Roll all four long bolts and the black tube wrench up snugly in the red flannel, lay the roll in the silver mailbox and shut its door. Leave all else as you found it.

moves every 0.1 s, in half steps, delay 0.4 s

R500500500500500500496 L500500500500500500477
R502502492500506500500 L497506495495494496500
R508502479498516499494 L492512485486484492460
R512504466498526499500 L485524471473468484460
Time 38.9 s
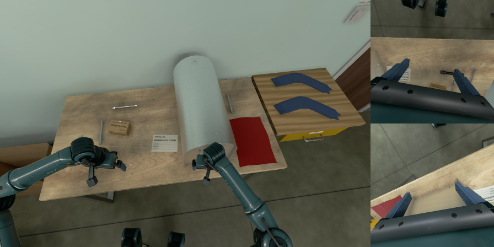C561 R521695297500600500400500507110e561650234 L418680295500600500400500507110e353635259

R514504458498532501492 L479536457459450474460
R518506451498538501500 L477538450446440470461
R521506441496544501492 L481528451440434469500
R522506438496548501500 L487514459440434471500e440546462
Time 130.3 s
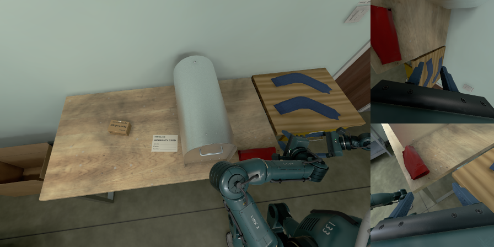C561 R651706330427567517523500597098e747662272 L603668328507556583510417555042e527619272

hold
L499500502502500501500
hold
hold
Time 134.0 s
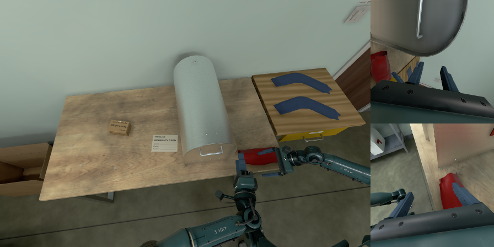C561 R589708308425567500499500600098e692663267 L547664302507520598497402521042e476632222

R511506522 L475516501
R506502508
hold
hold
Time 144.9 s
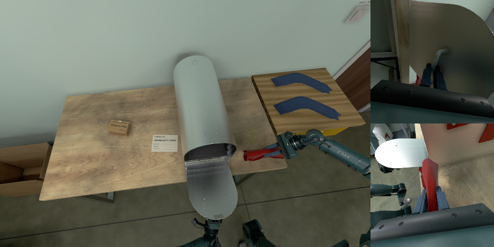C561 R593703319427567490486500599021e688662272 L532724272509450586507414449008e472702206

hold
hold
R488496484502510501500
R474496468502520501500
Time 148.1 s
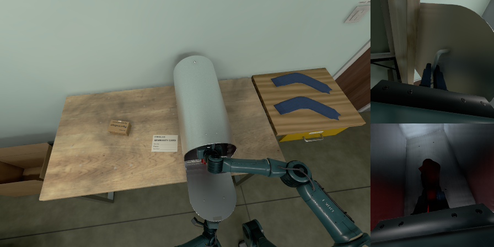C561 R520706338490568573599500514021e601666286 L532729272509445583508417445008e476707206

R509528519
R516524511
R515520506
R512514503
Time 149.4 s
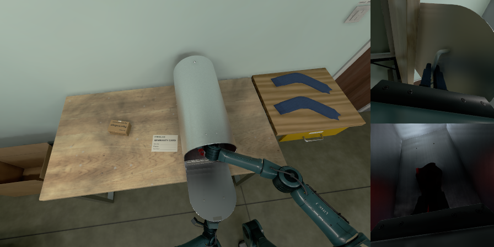C561 R520716352489567573599501515022e595671282 L532729272509445583508417445008e476707206

R501484490
R504468478
R509460453
R513462423
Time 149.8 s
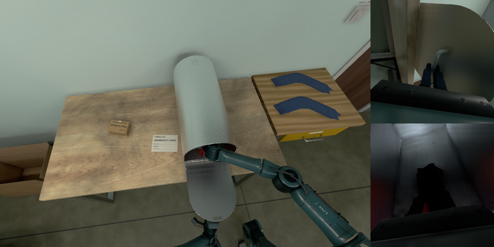C561 R520716352489567573599500515038e595671282 L532729272509445583508417445008e476707206

R519472395
R524486378
R526494370
R530494371
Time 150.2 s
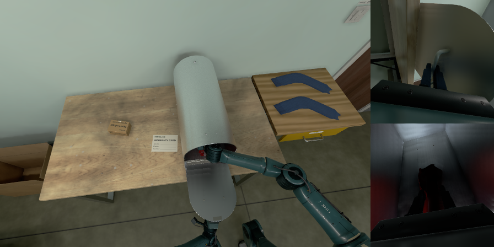C561 R521710347489567573599500515038e599668285 L532729272509445583508417445008e476707206

R537490375500494500500e521488508
R546486386500486500500e532464513
R547486413498482499500e534466512
R539490442499484498500
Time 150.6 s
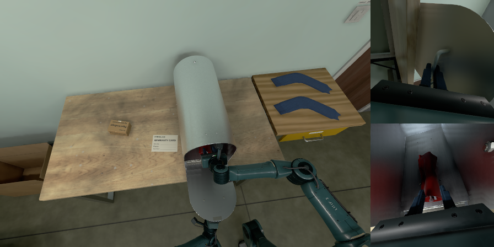C561 R526706323489567574599500515038e608667289 L532729272509445583508417445008e476707206

R520494472498490499500
hold
R500502500
hold
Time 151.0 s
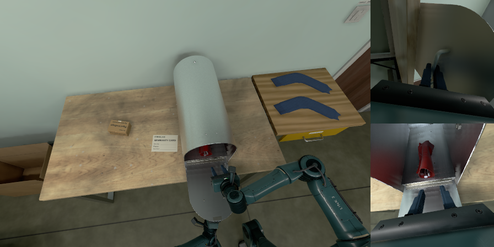C561 R535703299482566573597500524038e614662291 L532729272509445583508417445008e476707206

R504500501501498498500
R519498499500492500500
R542494499500484500500 L498496506
R574488502500472500500 L500480506494500500500
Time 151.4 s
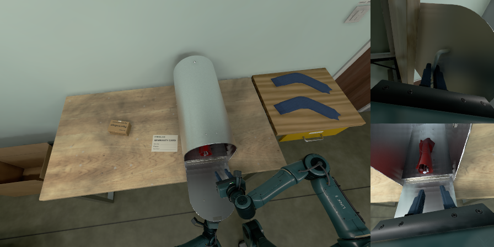C561 R538703296479567571596500528038e616661291 L532729272509445583508417445008e476707206

R601482503500462500500 L500460508486500498500
R617480504500458500500 L499442512482500497500
R620480509500460500500e702486453 L497432518478500496500e479474494
R620482515500462500500e701488421 L497428524476500495500e464446496
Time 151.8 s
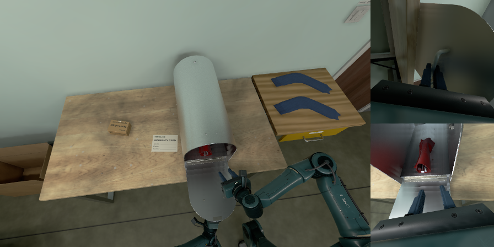C561 R544702296473567569593500536038e623661293 L532729272509446584508417445008e476707206

R619482521498466499500 L496428528476500495500e466438501
R619482527500470500500 L495430534476500495500e472440503
R612482529500474500500 L496436536478502496500e475446501
R589486525500480500500 L494436542478502496500e480446505
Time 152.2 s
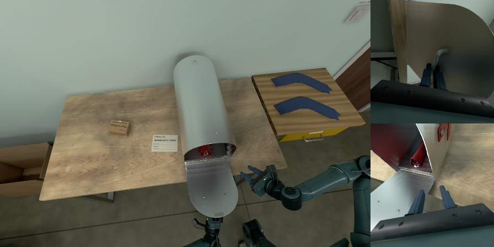C561 R568698297454567559579500562038e660658289 L531717274507458590506410458008e469700203

R561488519502486501500 L493440546476500495500e483444510
R531496509 L493444548476500495500
R510498503500498500500 L492448552478500496500
L493452556478500496500
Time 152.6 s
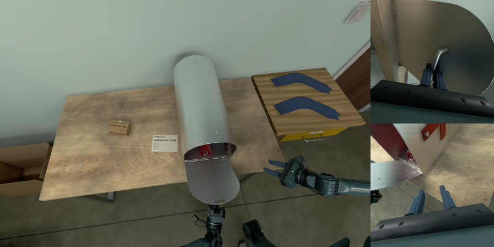C561 R592694302443567547564500577038e695658264 L530703281507474596504404474008e463688203

R499500502 L492456558478500496500
L491462562478500496500e504438524
L491466562481500495500
L494474552483500495500
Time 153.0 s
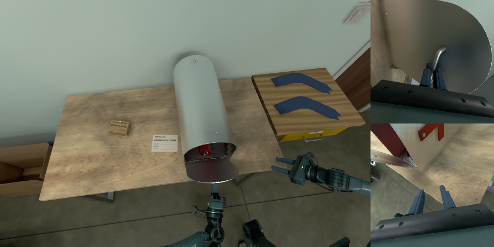C561 R598693303440566545560500580038e702659254 L529691292506492599502400492008e460676206

L495482540488500497500
L496486528492500498500
L496488522495500496500
L497490518497500497500
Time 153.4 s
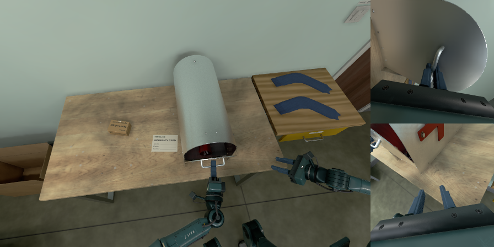C561 R598693304440567545560500580038e702659254 L527684305506509599500400509008e461664211

L497490518497500497500
L497490518497500497500
L497490518496498499500
L498492516496498499500
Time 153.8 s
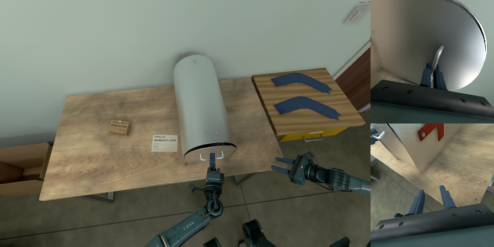C561 R598693304440567545560500580038e702659254 L526682311507516598498401516008e462658214

L498492514497498497500
L498494506
L499494502501500498500
hold
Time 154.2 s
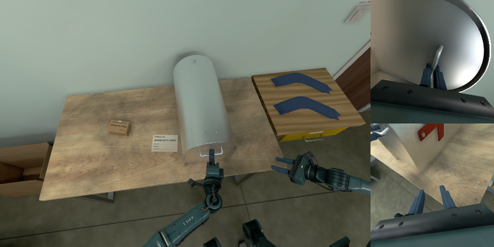C561 R598693304440567545560500580038e702659254 L525682315507520598498402520008e464656215

hold
L498494506501500498500
L497492510499500498500
hold
L497492510
hold
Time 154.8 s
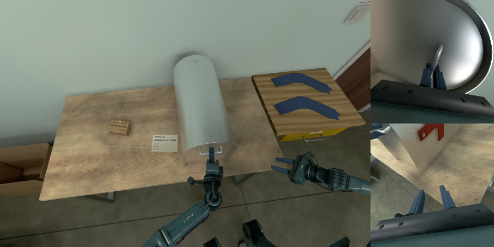C561 R598693304440567545560500580038e702659254 L525682316507522597498402522008e464655216

hold
L500496506502500499512
L501498502502500499526
L502504499
hold
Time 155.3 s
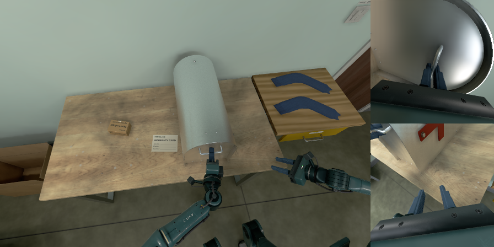C561 R598693304440567545560500580038e702659254 L525682316507523597498403524008e464654216

hold
L501502498
L499498483e494492490
L498494464e486488477
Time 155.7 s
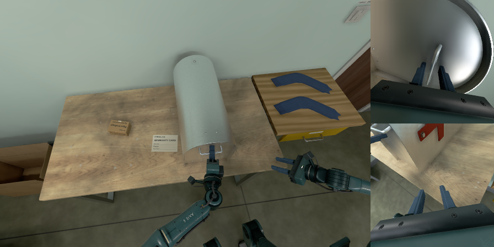C561 R598693304440567545560500580038e702659254 L526681316507522597497403522034e464654217

L494488438
L493484421502500501500
L493480413
L494480417502500501500
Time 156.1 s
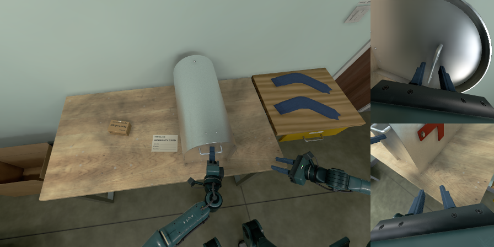C561 R598693304440567545560500580038e702659254 L525681314507522597497403523034e464654216

L494484432502500501500
L495490451e486494463
L499496475e493492481
hold
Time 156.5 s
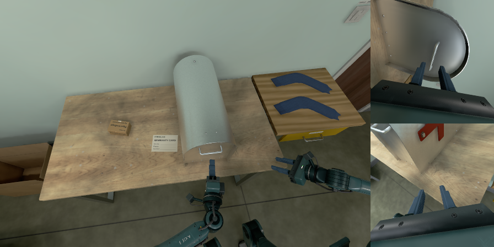C561 R598693304440566545560500580038e702659254 L524677297507521597497402522034e458653206

L500500500
hold
hold
hold
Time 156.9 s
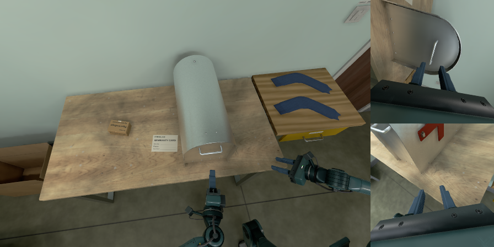C561 R598693304440567545560500580038e702659254 L523675289507521598497402521034e455652198

hold
hold
hold
hold
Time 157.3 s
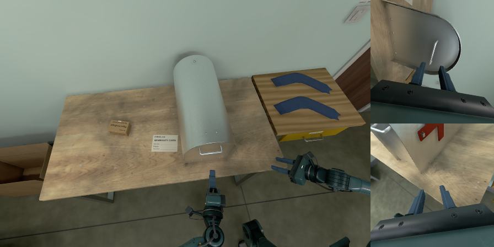C561 R598693304440567545560500580038e702659254 L523675289507521598497402521034e455652198

hold
hold
hold
hold
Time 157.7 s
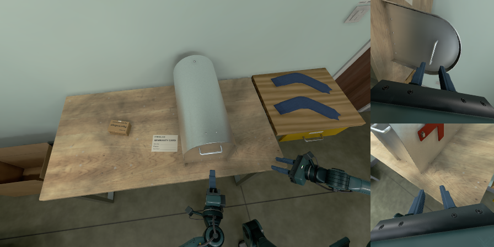C561 R598693304440567545560500580038e702659254 L523675289507521598497402521034e455652198

done
